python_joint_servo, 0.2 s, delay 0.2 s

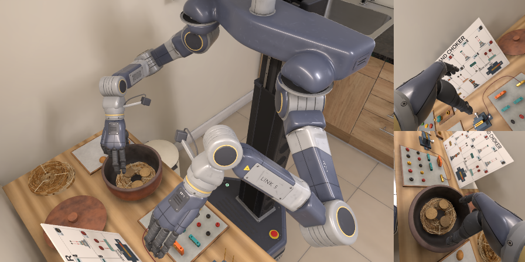R joints 61 53 -81 106 66 -71 -18, 453 -140 915, 0 0 -100, 58 82 0, 96, tips 15 -12 123, 23 105 124, 6 106 126, -10 40 66, -22 39 60. L joints 55 70 -56 110 54 -99 35, 492 251 1075, 0 0 -100, -100 0 0, 96, tips 15 12 123, 21 -106 124, 4 -106 125, -13 -107 122, -28 -104 102. Torso joints 592. Base. Camera 635 554 1713, -40 -58 -71, -81 58 -1
right.servo_j([1.056, 0.918, -1.420, 1.844, 1.149, -1.234, -0.314])
right.gripper.move(0.096)
right.move_thumb(0.015, -0.012, 0.123)
right.move_index(0.023, 0.105, 0.124)
right.move_middle(0.006, 0.106, 0.126)
right.move_ring(-0.010, 0.040, 0.066)
right.move_little(-0.022, 0.039, 0.060)
left.servo_j([0.966, 1.217, -0.985, 1.927, 0.941, -1.720, 0.609])
left.gripper.move(0.096)
left.move_thumb(0.015, 0.012, 0.123)
left.move_index(0.021, -0.106, 0.124)
left.move_middle(0.004, -0.106, 0.125)
left.move_ring(-0.013, -0.107, 0.122)
left.move_little(-0.028, -0.104, 0.102)
torso.move(0.592)
base.move(0.000, 0.000, 0.000)

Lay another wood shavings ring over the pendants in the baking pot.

right.servo_j([1.050, 0.944, -1.394, 1.773, 1.153, -1.210, -0.302])
right.gripper.move(0.075)
right.move_thumb(0.015, 0.005, 0.124)
right.move_index(0.023, 0.092, 0.126)
right.move_middle(0.006, 0.094, 0.125)
right.move_little(-0.021, 0.039, 0.060)
left.servo_j([0.966, 1.216, -0.986, 1.927, 0.940, -1.719, 0.609])
